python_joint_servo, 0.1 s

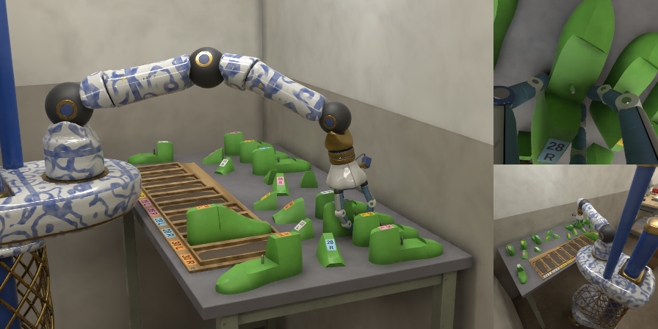R joints 21 71 -37 52 43 56 45, 605 -394 880, 17 -10 -98, -18 -98 7, 43, tips 0 -46 148, 15 16 148, -15 16 147. Torso joints 589. Base. Camera -328 -1631 1456, 45 85 -27, 88 -47 -2
arm.servo_j([0.372, 1.239, -0.637, 0.914, 0.747, 0.976, 0.791])
arm.gripper.move(0.043)
arm.move_thumb(0.000, -0.046, 0.148)
arm.move_index(0.015, 0.016, 0.148)
arm.move_middle(-0.015, 0.016, 0.147)
torso.move(0.589)
base.move(0.000, 0.000, 0.000)

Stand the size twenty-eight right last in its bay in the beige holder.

arm.servo_j([0.370, 1.224, -0.639, 0.922, 0.744, 0.986, 0.790])
arm.gripper.move(0.028)
arm.move_thumb(0.000, -0.015, 0.139)
arm.move_index(0.007, -0.003, 0.142)
arm.move_middle(-0.007, -0.004, 0.140)
